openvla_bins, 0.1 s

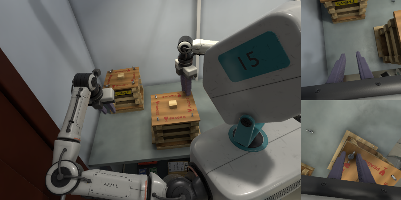R 186 -46 964, 14 74 66, 37 58 -73, 31. L -191 50 863, 12 43 89, 99 -13 -7, 31. Base. Camera 846, -14 -74 -66

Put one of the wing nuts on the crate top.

128 128 128 128 128 128 87 128 128 128 128 128 128 62 128 128 128
